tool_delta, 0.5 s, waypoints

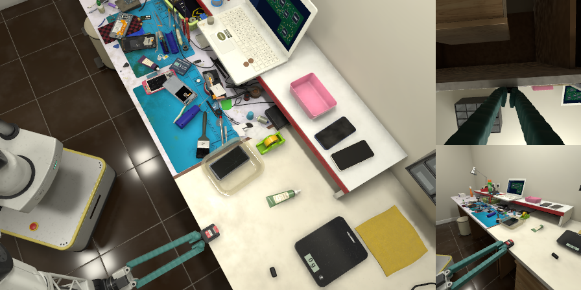R -62 1161 76, 89 -12 44, -46 -19 87, 6. Camera 1179, 1 93 36, 100 -1 0

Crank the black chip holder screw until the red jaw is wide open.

R503500500497500479494
